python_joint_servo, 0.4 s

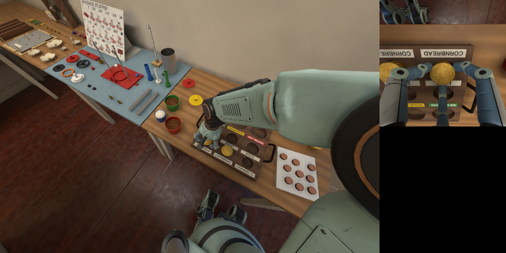R joints -43 18 118 -11 38 -8, 283 287 44, -1 0 -100, 51 86 -1, 47, tips 0 -32 146, 28 16 146, -27 16 146. Torso joints 203. Base. Camera 33 242 613, 42 24 -88, 50 -87 0
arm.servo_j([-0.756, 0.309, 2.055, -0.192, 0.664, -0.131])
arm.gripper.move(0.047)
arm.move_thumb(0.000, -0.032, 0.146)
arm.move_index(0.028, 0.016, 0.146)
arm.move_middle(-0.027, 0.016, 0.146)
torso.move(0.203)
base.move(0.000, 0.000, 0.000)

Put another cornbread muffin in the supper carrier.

arm.servo_j([-0.755, 0.313, 2.055, -0.193, 0.659, -0.131])
arm.gripper.move(0.033)
arm.move_thumb(0.000, -0.030, 0.145)
arm.move_index(0.023, 0.015, 0.145)
arm.move_middle(-0.023, 0.014, 0.145)
